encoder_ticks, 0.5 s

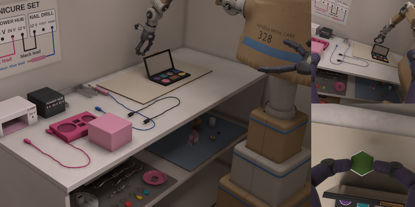R joints -14 112 -68 80 -4 14 -99, 114 -789 115, 7 -29 -95, -97 -25 1, 27, tips 0 -23 130, 0 20 130. L joints 77 74 -80 123 -8 38 -166, 341 137 422, 6 -100 -7, -92 -8 38, 126, tips 0 75 146, 0 -74 147. Torso joints 560. Base. Camera 1427 796 845, -60 -67 -45, -75 66 3
1885,3328,1277,2962,2004,2206,925,27,0,-23,130,0,20,130,2929,2895,1133,3443,1958,2483,154,126,0,75,146,0,-74,147,560,0,0,2048

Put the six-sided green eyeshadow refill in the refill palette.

1979,3477,1014,3239,2221,2110,750,13,0,-19,128,0,13,128,2930,2894,1133,3444,1956,2482,155,126,0,75,146,0,-74,147,560,0,0,2048
